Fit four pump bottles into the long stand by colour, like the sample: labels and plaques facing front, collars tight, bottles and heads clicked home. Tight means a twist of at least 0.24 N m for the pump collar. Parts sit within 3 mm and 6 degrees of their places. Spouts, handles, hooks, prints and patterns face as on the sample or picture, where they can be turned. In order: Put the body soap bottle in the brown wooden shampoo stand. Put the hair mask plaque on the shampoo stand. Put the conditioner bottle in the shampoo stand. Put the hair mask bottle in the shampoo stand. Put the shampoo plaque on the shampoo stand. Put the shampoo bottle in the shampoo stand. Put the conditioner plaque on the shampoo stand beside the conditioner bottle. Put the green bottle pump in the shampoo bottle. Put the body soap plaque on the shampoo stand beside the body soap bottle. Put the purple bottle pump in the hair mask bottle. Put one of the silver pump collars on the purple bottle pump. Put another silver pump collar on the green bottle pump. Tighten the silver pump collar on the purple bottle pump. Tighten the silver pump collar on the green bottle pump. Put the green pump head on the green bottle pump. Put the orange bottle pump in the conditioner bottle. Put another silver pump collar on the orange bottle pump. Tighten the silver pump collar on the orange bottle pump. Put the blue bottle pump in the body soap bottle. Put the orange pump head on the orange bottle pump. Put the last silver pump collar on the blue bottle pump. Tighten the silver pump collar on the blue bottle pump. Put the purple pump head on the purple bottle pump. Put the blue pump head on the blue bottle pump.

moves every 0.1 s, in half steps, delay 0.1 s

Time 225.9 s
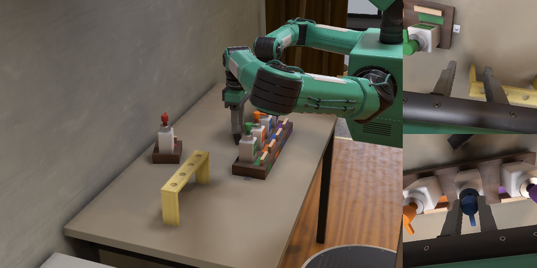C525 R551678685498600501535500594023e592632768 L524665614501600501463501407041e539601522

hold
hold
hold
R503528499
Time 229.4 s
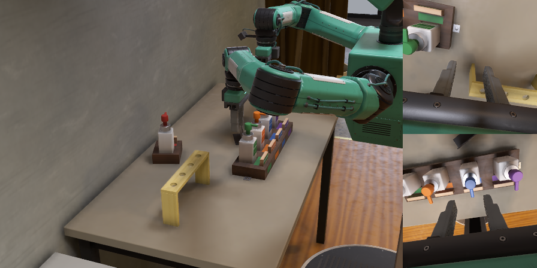C525 R551654685499600500535500594041e593614767 L524665614501600501463501407041e539601522

hold
hold
hold
hold
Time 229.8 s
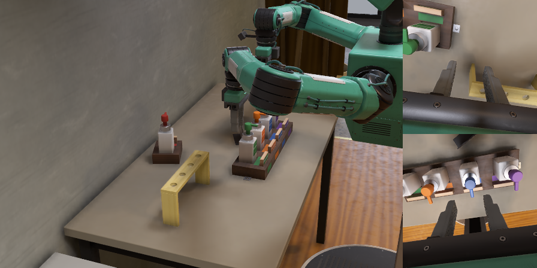C525 R551654685499600500535500594041e593614767 L524665614501600501463501407041e539601522

hold
hold
hold
hold
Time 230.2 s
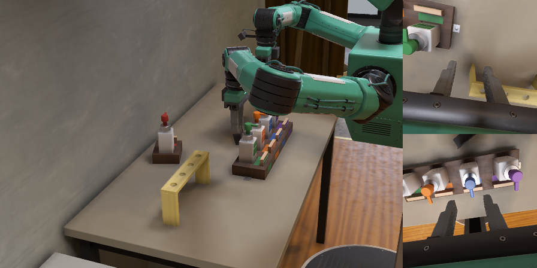C525 R551654685499600500535500594041e593614767 L524665614501600501463501407041e539601522

done
